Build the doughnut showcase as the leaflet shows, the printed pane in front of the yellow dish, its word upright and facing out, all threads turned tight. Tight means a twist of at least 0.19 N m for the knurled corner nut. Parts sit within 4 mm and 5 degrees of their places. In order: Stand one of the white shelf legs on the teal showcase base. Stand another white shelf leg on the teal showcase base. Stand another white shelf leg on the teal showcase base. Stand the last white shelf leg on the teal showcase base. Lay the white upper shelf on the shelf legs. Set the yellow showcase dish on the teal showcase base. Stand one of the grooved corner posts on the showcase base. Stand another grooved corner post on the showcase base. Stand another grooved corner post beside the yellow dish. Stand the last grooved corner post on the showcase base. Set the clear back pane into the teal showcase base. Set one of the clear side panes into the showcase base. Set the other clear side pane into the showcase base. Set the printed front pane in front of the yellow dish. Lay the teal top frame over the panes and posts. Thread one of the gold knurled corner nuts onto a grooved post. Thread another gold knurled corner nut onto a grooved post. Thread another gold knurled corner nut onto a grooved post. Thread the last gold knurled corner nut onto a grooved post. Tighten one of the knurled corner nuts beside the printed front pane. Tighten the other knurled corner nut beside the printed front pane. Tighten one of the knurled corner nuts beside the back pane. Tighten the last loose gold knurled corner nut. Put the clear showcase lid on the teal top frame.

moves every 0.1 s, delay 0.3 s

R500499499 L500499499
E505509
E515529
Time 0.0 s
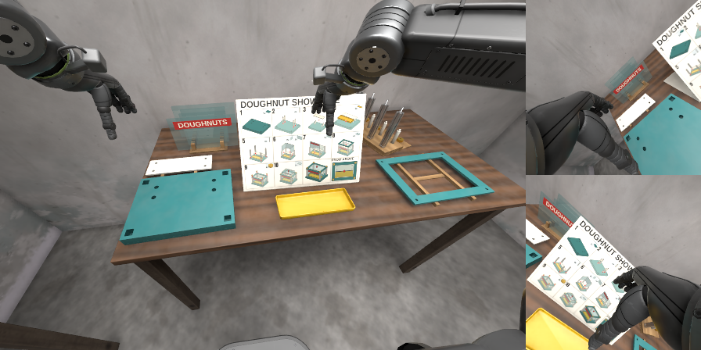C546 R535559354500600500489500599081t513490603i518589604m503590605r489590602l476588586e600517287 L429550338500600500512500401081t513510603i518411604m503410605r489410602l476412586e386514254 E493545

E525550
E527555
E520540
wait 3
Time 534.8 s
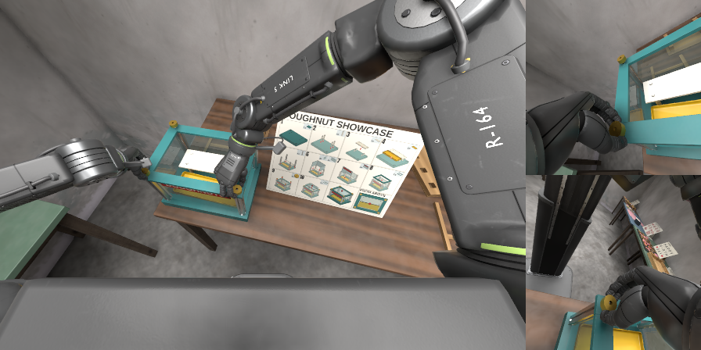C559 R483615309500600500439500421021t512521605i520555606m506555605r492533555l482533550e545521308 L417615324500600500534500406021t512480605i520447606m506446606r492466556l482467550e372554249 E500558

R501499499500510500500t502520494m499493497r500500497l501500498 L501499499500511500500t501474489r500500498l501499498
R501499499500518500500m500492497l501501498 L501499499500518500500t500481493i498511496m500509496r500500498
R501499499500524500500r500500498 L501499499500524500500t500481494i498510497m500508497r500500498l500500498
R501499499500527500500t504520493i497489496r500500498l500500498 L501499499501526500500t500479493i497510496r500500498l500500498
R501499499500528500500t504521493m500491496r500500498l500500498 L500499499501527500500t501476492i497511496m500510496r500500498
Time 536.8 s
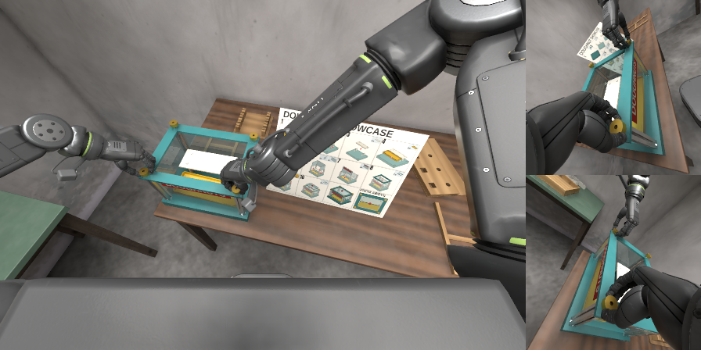C559 R483615309500600499418500557017t512524604i519553605m505554605r491536547l482535543e557520308 L417615324500600500406500466016t515476604i521446606m505448604r492465547l482465543e372554250 E500558

R501499498e504492498 L501499498
Re505491497 Lt492475490i498518494m501507497
hold
hold
Rt501524491i499487495m499490495
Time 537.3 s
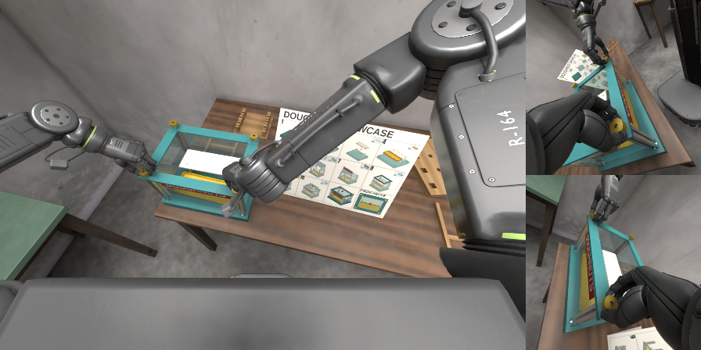C559 R483615309500600499435500576017t514524604i519553605m505554605r491536547l482535543e558528310 L417615324500600500400501492016t516475604i520445606m504449604r491464547l482464543e374555255 E500558

Rt499518494i499490497m500493497
R501499499500502500500 Lt496483495i498511497m500505498
R501499499500508500500e500510503 L502498498500499501500t499496499i500503499m500501499
R501499499500514500500e501520505 L502498498500494501500t500501500i500499500m500499500
R501499499500518500500t500521493i498488496m499490496e500525506 L502498498500483501500t500501500i500498500m500498500
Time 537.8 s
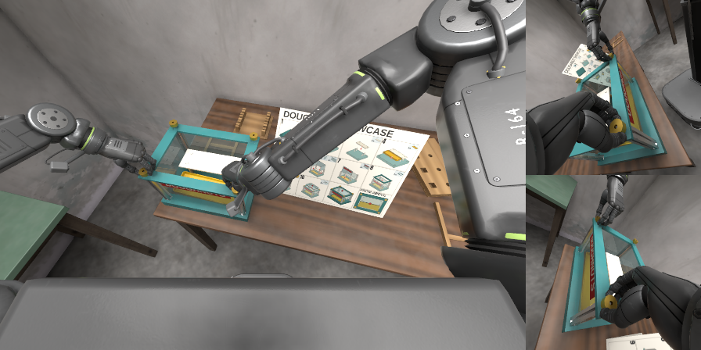C559 R483614309500600499432500573017t514524604i520553605m505553605r491536547l482535543e559527310 L417615324500600500401500488016t515475604i521445606m504448604r491464547l482464543e373555254 E500558

R501499498501520500500t501518494i498490496m499492496 L502498498500473500500t499501500i499498500m500498500
R501499498501521500500i498491497 L501498498501466500500t499501500i500497500m500497500
R501499498501519500500m500491496 L501498499501467499500t499506499i500494499m501493500r500500501l500500501
R502499499500514500500t504518494i499491497 L502498499501477499500t499507499m501492500r500502505l501502504
Lt499505500i499496500r500501504l500501503
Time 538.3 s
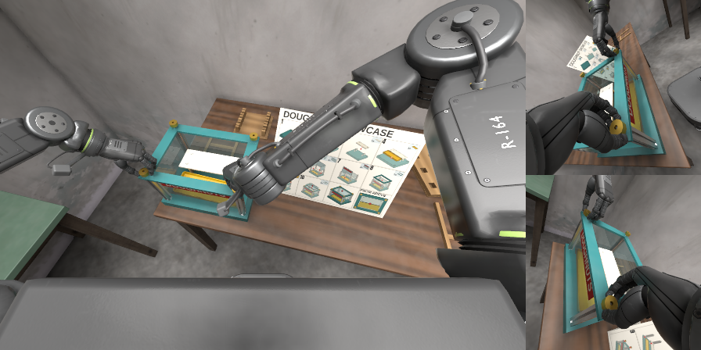C559 R483615309500600499446501584017t511524604i520553605m505554605r491536547l482535543e558533312 L417615323499600500404499473021t515478605i521443606m504446605r491464547l482464543e372554251 E500558

Lt499502500r501502504l501502504
Lr500501504l500500502
Lm500500501r500501504
Lr500500503l500500501
Ll500500501
